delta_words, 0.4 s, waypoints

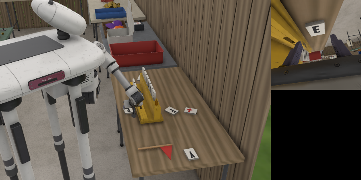R -51 1047 1571, -19 71 68, -96 0 -28, 70. Base. Camera 1120, -1 51 86, 100 2 0

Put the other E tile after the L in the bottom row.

R left 11 down 55 away 30 cw 1 B500500500
